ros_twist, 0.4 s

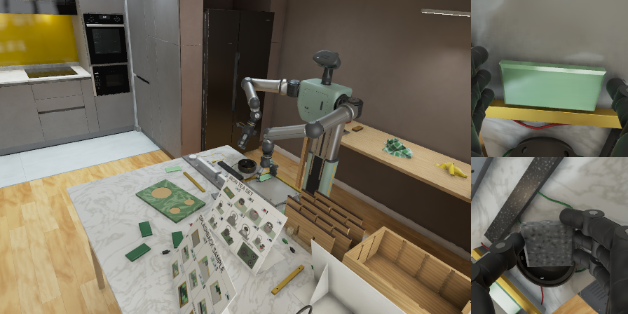R 490 -287 163, 43 -6 -90, -69 -66 -28, 46, tips 0 -33 145, 23 18 144, 0 30 146, -23 30 146. L 492 -15 44, -5 1 -100, 100 -4 -5, 113, tips 0 66 145, 23 -64 147, 0 -65 147, -23 -65 147. Base. Camera 1746 1137 1080, -57 -67 -47, -78 62 7

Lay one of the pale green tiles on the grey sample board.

right_twist: {linear: {x: 0.000, y: 0.000, z: 0.000}, angular: {x: 0.00, y: 0.00, z: 0.00}}
right_gripper: {position: 0.031}
right_thumb: {thumb_x: 0.000, thumb_y: 0.000, thumb_z: 0.000}
right_index: {index_x: 0.000, index_y: 0.000, index_z: 0.000}
right_middle: {middle_x: 0.000, middle_y: 0.000, middle_z: 0.000}
right_ring: {ring_x: 0.000, ring_y: 0.000, ring_z: 0.000}
left_twist: {linear: {x: -0.037, y: -0.005, z: 0.018}, angular: {x: 0.00, y: 0.20, z: 0.02}}
left_gripper: {position: 0.114}
left_thumb: {thumb_x: 0.000, thumb_y: 0.000, thumb_z: 0.000}
left_index: {index_x: 0.000, index_y: 0.000, index_z: 0.000}
left_middle: {middle_x: 0.000, middle_y: 0.000, middle_z: 0.000}
left_ring: {ring_x: 0.000, ring_y: 0.000, ring_z: 0.000}
cmd_vel: {linear: {x: 0.000, y: 0.000}, angular: {z: 0.000}}
